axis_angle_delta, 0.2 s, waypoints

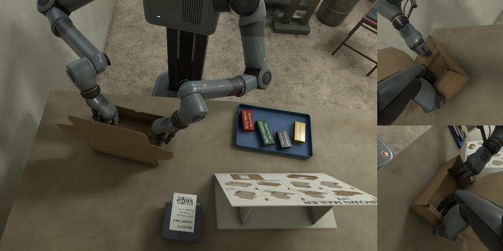R 522 -198 53, 36 -29 -89, 16 96 -24, 33, tips 17 24 122, 26 74 124, 6 73 124, -13 41 63. L 535 39 41, 32 4 -95, -5 100 2, 4, tips 15 -33 122, 24 -53 123, 6 -54 122, -14 -43 56. Base. Camera 870 168 921, -43 -5 -90, -21 98 5

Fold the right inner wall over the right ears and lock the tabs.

right position: 0.1 -0.1 -0.5; rotation: -0.91 -0.03 -0.40 7.4; gripper: 3.0; thumb: 0.0 0.2 0.0; index: 0.0 -0.3 0.0; middle: 0.0 -0.2 0.0; ring: 0.0 0.0 0.0
left position: 0.0 0.0 -0.9; rotation: 0.13 0.99 -0.03 0.8; gripper: 0.1; thumb: 0.5 -2.4 -0.9; index: -0.1 0.9 -0.4; middle: 0.0 1.0 -0.4; ring: 0.0 0.0 0.0
base: 0.0 0.0 0.0
